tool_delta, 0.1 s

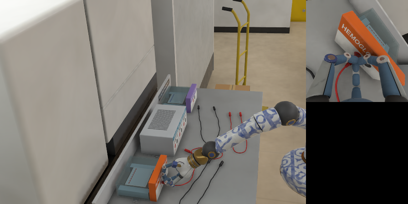R -30 1056 1276, -80 59 3, -4 -11 99, 0, tips 0 -5 131, 2 6 131, -9 2 130. Base. Camera 1109, -3 47 88, 100 7 0

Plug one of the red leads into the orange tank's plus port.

R500499502500500500500t500506494i492493491m511496492 B500500500
